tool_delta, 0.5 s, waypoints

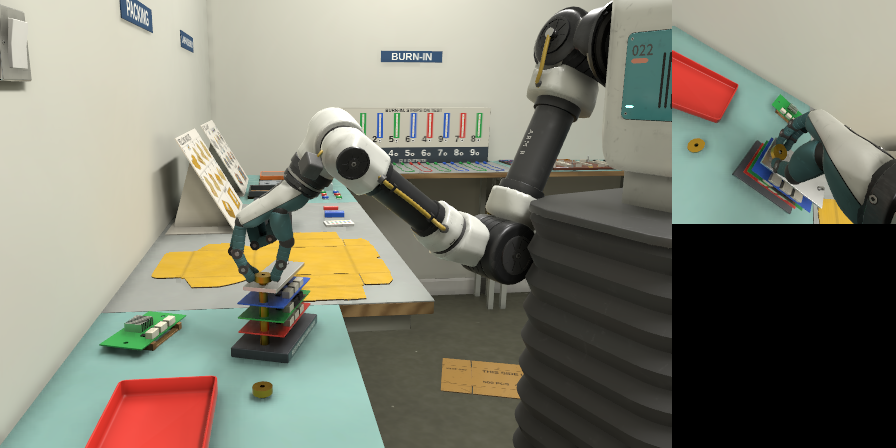R -105 259 815, 0 100 0, -99 0 12, 19, tips 17 30 124, 24 65 125, 6 64 124, -10 42 57, -22 42 51. Base. Camera 1190, 0 22 97, 100 0 0

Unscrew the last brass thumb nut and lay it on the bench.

R500501500500500379485t500513497i499495499m500498499r499501499l500500500 B500500500
